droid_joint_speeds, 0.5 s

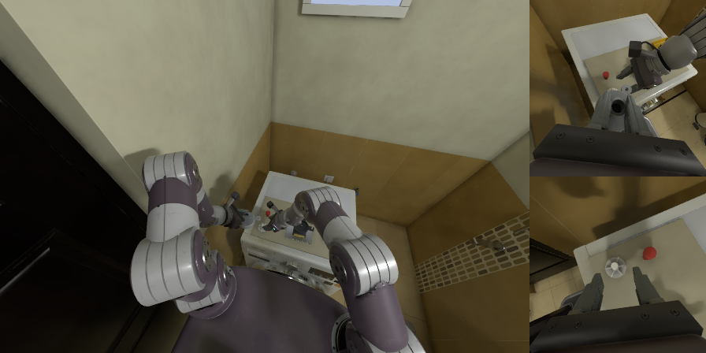R joints -32 57 34 73 111 23 27, 418 140 85, 15 51 -85, 97 -23 3, 53. L joints 34 -4 71 107 104 41 9, 347 220 234, 57 -40 -72, -57 -82 0, 27. Torso joints 893. Base. Camera -5 27 921, 64 21 -74, 31 -95 0

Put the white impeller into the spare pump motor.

[-0.06, -0.08, 0.48, -0.25, 0.86, 0.44, -0.43, 0.47, 0.04, -0.01, -0.11, 0.09, -0.07, 0.00, 0.04, 0.82, 0.003, 0.000, 0.000, 0.000]
